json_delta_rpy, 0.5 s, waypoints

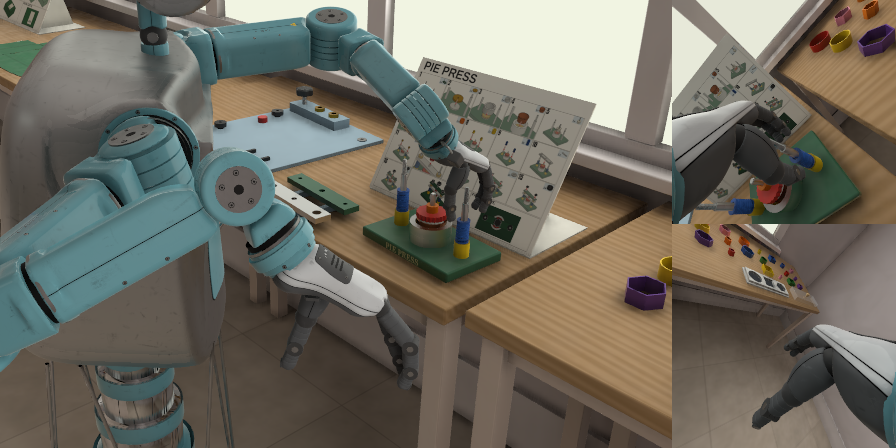R 271 -479 222, 0 0 -100, 96 -29 0, 96, tips 15 -12 123, 21 106 124, 4 106 125. L 577 86 114, 2 2 -100, -88 -48 -3, 51, tips 15 -13 125, 24 -80 126, 6 -80 125. Base. Camera 153 -1137 710, 14 89 -44, 99 -15 1

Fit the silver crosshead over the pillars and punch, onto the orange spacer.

{"right": {"position": {"x": 0.0, "y": -0.1, "z": -0.2}}, "left": {"position": {"x": -18.3, "y": 12.9, "z": 90.0}, "rotation": {"roll": 0.2, "pitch": 0.3, "yaw": -9.1}, "thumb": {"thumb_x": 0.1, "thumb_y": -0.4, "thumb_z": -0.1}, "index": {"index_x": 0.0, "index_y": -0.1, "index_z": 0.0}, "middle": {"middle_x": 0.0, "middle_y": -0.1, "middle_z": 0.0}}, "base": {"forward": 0.0, "left": 0.2, "turn_left": 0.0}}
